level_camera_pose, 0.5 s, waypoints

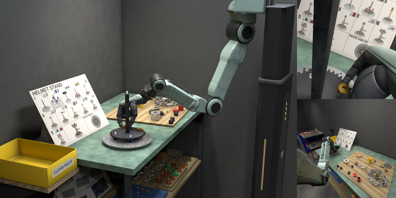R -116 698 2008, -18 94 -28, -88 -3 47, 12, tips 20 34 149, 21 77 150, 8 54 76, -14 52 68. Camera 763, 0 27 96, 100 0 0
R471674752482594472412497547012t500500500i500500500m500500500r500500500

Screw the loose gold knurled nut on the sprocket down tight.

R470675752504594466403497478015t498497500i500501501
